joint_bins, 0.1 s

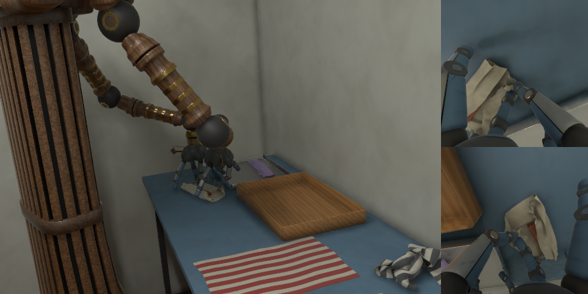R joints 51 36 -103 95 40 -77 -51, 554 -57 51, 3 18 -98, -23 96 16, 0, tips 0 -4 175, 146 0 157, -1 14 178, -146 0 158. L joints 46 46 -110 90 43 -75 -44, 569 120 26, 2 0 -100, 21 98 0, 0, tips 0 10 183, 117 0 176, 0 -8 183, -134 -2 168. Torso joints 583. Base. Camera -579 -1548 725, 59 76 -26, 77 -63 -8

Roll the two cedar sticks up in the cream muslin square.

128 128 128 128 128 128 128 0 128 128 128 128 128 128 128 128 128 128 128 128 129 128 127 128 128 129 128 28 128 140 129 134 128 124 128 113 130 123 128 124 128 128 128 128
